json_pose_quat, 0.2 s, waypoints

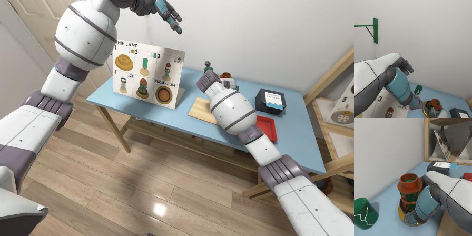R 914 -59 45, 61 10 -78, 23 -97 6, 80, tips 22 8 153, 35 109 155, 9 109 155. L 846 205 375, 24 -73 -64, -95 -31 0, 95, tips 21 0 153, 29 -115 155, 6 -115 155. Base. Camera 214 21 569, 60 18 -78, 28 -96 0
{"right": {"position": [0.914, -0.059, 0.045], "rotation": [0.012, -0.937, -0.119, -0.328], "gripper": 0.080, "thumb": [0.022, 0.008, 0.153], "index": [0.035, 0.109, 0.155], "middle": [0.009, 0.109, 0.155]}, "left": {"position": [0.846, 0.205, 0.375], "rotation": [0.249, 0.733, -0.532, 0.342], "gripper": 0.095, "thumb": [0.021, 0.000, 0.153], "index": [0.029, -0.115, 0.155], "middle": [0.006, -0.115, 0.155]}, "base": [0.000, 0.000, 0.000]}

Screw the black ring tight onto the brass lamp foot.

{"right": {"position": [0.913, -0.061, 0.044], "rotation": [0.011, -0.938, -0.116, -0.325], "gripper": 0.067, "thumb": [0.022, 0.010, 0.153], "index": [0.034, 0.108, 0.155], "middle": [0.010, 0.108, 0.154]}, "left": {"position": [0.846, 0.204, 0.376], "thumb": [0.022, -0.001, 0.154], "index": [0.030, -0.115, 0.155], "middle": [0.006, -0.114, 0.155]}}
